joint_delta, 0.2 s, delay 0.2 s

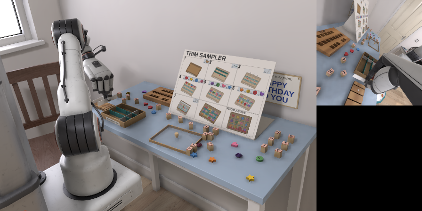R joints -55 43 68 -65 131 103, 448 404 73, -3 -3 -100, -9 -100 3, 0, tips 21 57 176, 23 75 178, 9 63 90, -14 59 80, -31 59 72. Torso joints 418. Base. Camera -289 -693 623, 63 64 -43, 68 -73 -8

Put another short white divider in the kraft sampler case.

R542404669516432524500t501509497i502491496m500501499r500502499l501500500 B500500500
